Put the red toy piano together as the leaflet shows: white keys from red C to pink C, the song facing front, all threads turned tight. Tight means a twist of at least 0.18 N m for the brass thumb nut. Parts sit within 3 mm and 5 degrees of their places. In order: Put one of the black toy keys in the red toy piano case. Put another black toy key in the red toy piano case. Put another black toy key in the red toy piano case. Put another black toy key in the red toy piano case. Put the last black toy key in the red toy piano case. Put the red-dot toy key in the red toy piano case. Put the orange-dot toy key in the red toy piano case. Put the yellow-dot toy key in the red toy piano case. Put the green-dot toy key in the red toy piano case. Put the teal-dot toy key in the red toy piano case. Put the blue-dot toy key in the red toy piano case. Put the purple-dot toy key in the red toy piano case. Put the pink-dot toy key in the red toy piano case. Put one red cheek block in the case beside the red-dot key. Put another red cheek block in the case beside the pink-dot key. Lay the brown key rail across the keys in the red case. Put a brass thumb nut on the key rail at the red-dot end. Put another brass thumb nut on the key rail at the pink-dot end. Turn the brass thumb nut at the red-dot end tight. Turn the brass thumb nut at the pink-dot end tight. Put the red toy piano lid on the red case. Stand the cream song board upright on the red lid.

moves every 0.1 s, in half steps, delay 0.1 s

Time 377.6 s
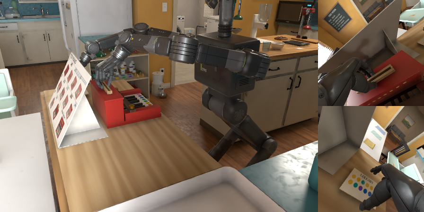C525 R384623583500600500411500454096t515491624i523603625m506603625r490540566l478539560e474558630 L439598517493600497589508546017t514470626i522438628m503438628r490460566l478461559e524549475

Lt500501500i500499500m500499500
Li499498500m500498500
L504490500t500501500i499497500m500497500
L504482500t500502500i499497500m500497500e498506506
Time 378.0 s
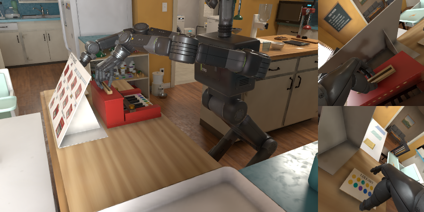C525 R384623583500600500411500454096t515491624i523603625m506603625r490540566l478539560e474558630 L439598517493600497589508546021t515473626i522437628m503437628r490460566l478461559e524548475

L502470500t500505499i500493499m501494499e496506506
L502464498t500507498i501491498m502491498e498502504
L504474498t500504498i502494498m502494498
L504488500m502498499
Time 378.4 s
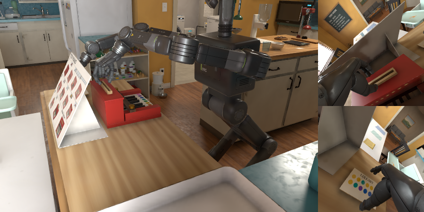C525 R384623583500600500411500454096t515491624i523603625m506603625r490540566l478539560e474558630 L439592517493600497589508546034t515478625i522429626m504429627r490460566l478461559e524549475

Li501500499
Lt500499500i501501500m501501499
hold
R504506500
R504522500
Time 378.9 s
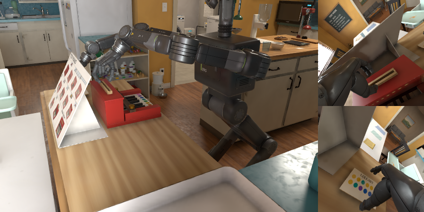C525 R384623583500600500411500454096t515491624i523603625m506603625r490540566l478539560e474558630 L439592517493600497589508546035t515478624i524428625m506429625r490460566l478461559e524548476

R504536500
R504538500
R504526500
R504510500
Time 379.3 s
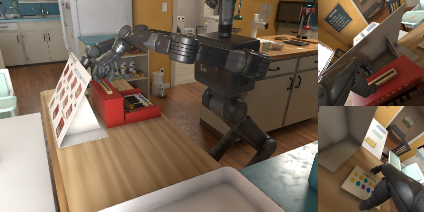C525 R384629584500600500411500454096t515491624i523603625m506603625r490540566l478539560e473561629 L439592517493600497589508546034t515478624i524429626m506429625r490460566l478461559e524548476

hold
hold
Rt502508501i498502499m498493500
Rt503513501m498489500
